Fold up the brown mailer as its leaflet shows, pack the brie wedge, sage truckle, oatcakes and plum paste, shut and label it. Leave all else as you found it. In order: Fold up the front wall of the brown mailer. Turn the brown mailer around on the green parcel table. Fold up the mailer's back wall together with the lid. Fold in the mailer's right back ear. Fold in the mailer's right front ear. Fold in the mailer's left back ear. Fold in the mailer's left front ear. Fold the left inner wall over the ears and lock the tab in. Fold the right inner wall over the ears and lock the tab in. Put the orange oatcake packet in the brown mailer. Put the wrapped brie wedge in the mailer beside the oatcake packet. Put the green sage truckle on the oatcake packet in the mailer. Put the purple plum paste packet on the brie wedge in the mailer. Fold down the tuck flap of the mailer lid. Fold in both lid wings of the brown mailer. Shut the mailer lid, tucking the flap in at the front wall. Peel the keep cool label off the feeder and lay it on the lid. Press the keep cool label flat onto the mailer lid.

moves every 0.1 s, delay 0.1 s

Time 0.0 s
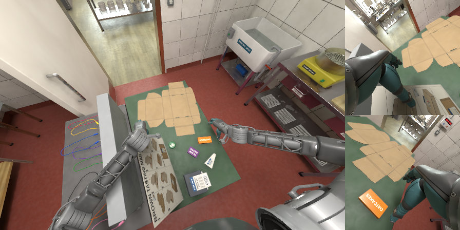C563 R572688319500600500465500594096t515488623i521606624m504606625r487607622e645587259 L461669307500600500536500407096t515512623i521394624m504394625r487393622e414635213 E479563

hold
E511501
E535505
E566509
E588512
E590512
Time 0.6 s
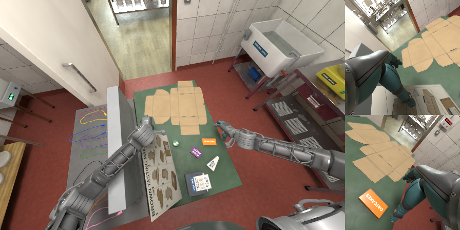C564 R584688307500600500480500598096t515488623i521606624m504606625r487607622e647587237 L472669313500600500522500402096t515512623i521394624m504394625r487393622e411635227 E488564

E568509
hold
hold
hold
hold
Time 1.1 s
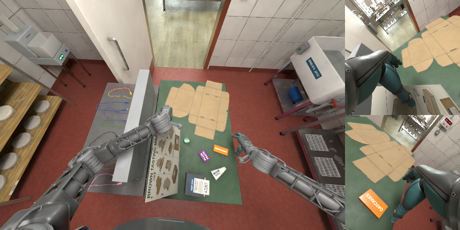C566 R601687282500600500508500600096t515488623i521606624m504606625r487607622e641586197 L495668318500600500493500400096t515512623i521394624m504394625r487393622e413634253 E504566

hold
hold
R490495516497492502500t500502501i500498501m500498500r500498500 L505499519500502500500
R479490533495483504500t500512501i500488501m500488500r500488500 L511498539500504500500
R471484548496478504500t500511501m500488500 L515495554501505500500
R469484548498476503500t500513500i500488500m500488500r500489500 L516496555501506499500
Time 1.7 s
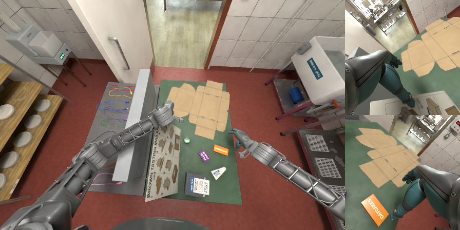C566 R595685290497600495494504600088t515495624i521597626m504599625r488599622e640591198 L498668329499600500490500401096t515512623i521394624m504394625r487393622e416633257 E505566

R466484546502474503500t500511500i500489500m500488500r500488500 L516497555501506499500
R467483546508474504500t500512500i500488500m500488500r500488500 L516496557501505499500e528479528
R469484544513475506500t500514500i500489500m500488500r500488500 L516496555501505500500
R472487540516476509500t500512500i500489500m500488500r500488500 L515497551501505500500
R475488536518478511500t500510500i500488500m500488500r500488500 L513497543501505499500
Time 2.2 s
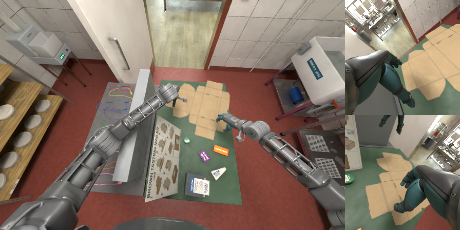C566 R578677313490599503452492587051t515514624i521579626m504580625r488581622e634606212 L506667357500600500480500402096t515512623i521394624m504394625r487393622e431624271 E505566

R479490532519481512500t500509500i500489500m500489500r500489500e483525512 L509498531
R481491530519482512500t500507500i500494500m500495500r500495500e473538507 L506499521501502500500
R482492527520483514500t500503500i500497500m500497500r500497500e459551505 L504500515501502500500
R484493524522485518500t500499500e450552506 L502499509
R488496519521488519500t500504499i500496499m500497499e453541510
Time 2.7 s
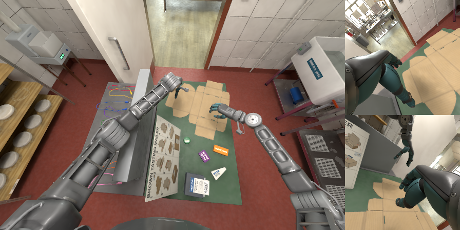C566 R567671330462588528434453559028t515525624i521567626m504568625r488569622e622622218 L510666370500600501475501403096t515512623i521394624m504394625r487393622e442615278 E505566

R493498510513493512500t500502500i500500499m500499500e472522508
Ri500501500
hold
hold
B500499500
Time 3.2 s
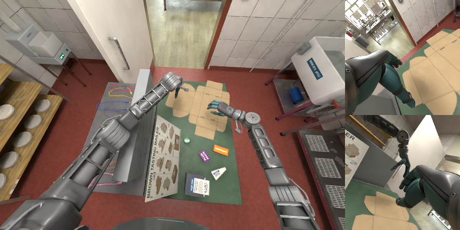C566 R564670334448577537438436545026t515526624i521567625m504567625r488568622e609633221 L510666370500600501475501403096t515512623i521394624m504394625r487393622e443615278 E505566

B500494502
B500486505
B500477509
R502500500 B500468512
B500459515
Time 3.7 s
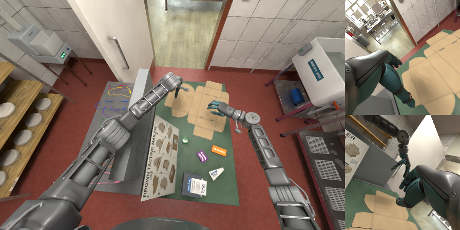C566 R564670334448577537438436545026t515527624i521567625m504567625r488568622e608633221 L509666370500600501475501403096t515512623i521394624m504394625r487393622e441615279 E505566

B499451518
B498445520
L501500500 B498439522
B497434524
B495430526
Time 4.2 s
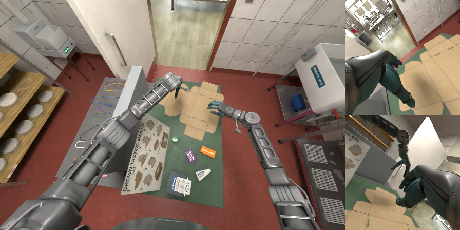C566 R564670334448577537438436545026t515527624i521567625m504567625r488568622e606633221 L509666370500600501475501403096t515512623i521394624m504394625r487393622e440615279 E505566

B493428527
B492426527
B490426527
B489427527
B488430526
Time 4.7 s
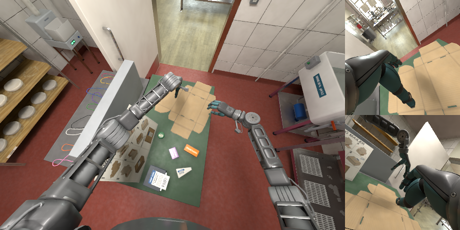C566 R564670334448577537437436545026t515527624i521567625m504567625r488568622e606633221 L510665371501600501475502403096t515512623i521394624m504394625r487393622e440615280 E505566

B488433525
B487438523
B487443521
B488450519
B489457517
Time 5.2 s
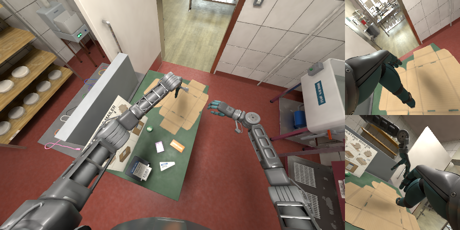C566 R564670334448577537437436545026t515527624i521567625m504567625r488568622e607633221 L510666370501600501475501403096t515512623i521394624m504394625r487393622e441615279 E505566

B490465514
B492473510
B496485507
hold
hold
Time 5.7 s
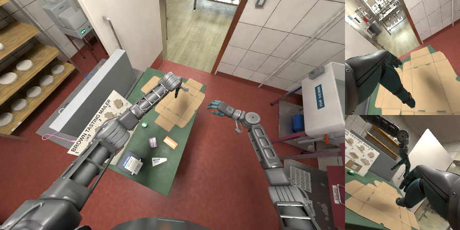C566 R564670334448577537437436545026t515527624i521567625m504567625r488568622e609633221 L510666370501600501475501403096t515512623i521394624m504394625r487393622e442615278 E505566

hold
hold
hold
hold
hold
R500504500e500504500 L500504500e500504500
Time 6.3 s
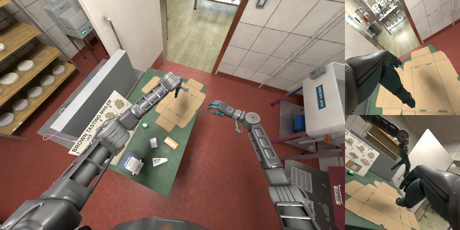C566 R564670334448577537438436545026t515527624i521567625m504567625r488568622e609633221 L510666370500600501475501403096t515512623i521394624m504394625r487393622e443615278 E505566

R500509500e500509500 L500509500e500509500
R500516500e500516500 L500516500e500516500
R500521500e500521500 L500521500e500520500
R500526500e498524500 L500526500e501524499
R500527500e498524500 L500527500e501524499
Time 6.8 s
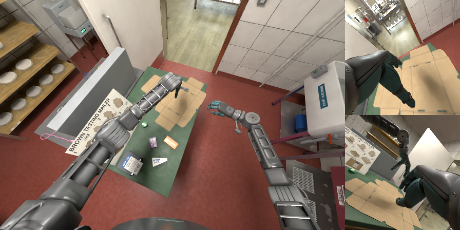C566 R564670334448577537437436545026t515527624i521567625m504567625r488568622e609633221 L510666370500600501475501403096t515512623i521394624m504394625r487393622e443615278 E505566

R500526500e498524500 L500526500e501523499
R500523500e499522500 L500524500e500522500
R500520500e500521500 L500521500e500521500
R500521500e501521500 L500521500e500521500
R500522500e501522500 L500521500e500522500
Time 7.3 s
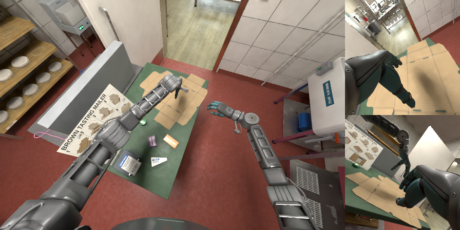C566 R564672334448577537438436545026t515527624i521567625m504567625r488568622e608634221 L510668371500600501475501403096t515512623i521394624m504394625r487393622e443615278 E505566

R500522500e500522500 L500522500e500522500
R500520500e501521500 L500520499e499521500
R500519500e501521500 L500520500e499521500
R500521500e500522500 L500521500e500522500
R500522500e500522500 L500522500e500522500
